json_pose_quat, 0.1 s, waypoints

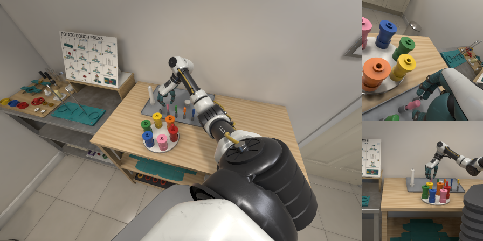R 519 -408 108, 0 0 -100, 43 90 0, 27, tips 15 26 124, 24 67 125, 6 68 125, -10 40 66, -21 39 59. Base. Head -44 50. Camera 53 -59 648, 45 -45 -77, -70 -72 1
{"arm": {"position": [0.519, -0.408, 0.108], "rotation": [0.000, 0.218, 0.976, 0.000], "gripper": 0.027, "thumb": [0.015, 0.026, 0.124], "index": [0.024, 0.067, 0.125], "middle": [0.006, 0.068, 0.125], "ring": [-0.010, 0.040, 0.066], "little": [-0.021, 0.039, 0.059]}, "base": [0.000, 0.000, 0.000], "head": [-0.771, 0.868]}

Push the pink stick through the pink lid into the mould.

{"arm": {"position": [0.519, -0.407, 0.098], "rotation": [0.001, 0.213, 0.977, -0.001], "gripper": 0.018, "thumb": [0.015, 0.031, 0.124], "index": [0.024, 0.062, 0.125], "middle": [0.006, 0.063, 0.125], "ring": [-0.010, 0.040, 0.065], "little": [-0.022, 0.039, 0.059]}, "base": [-0.001, 0.000, 0.001], "head": [-0.761, 0.861]}
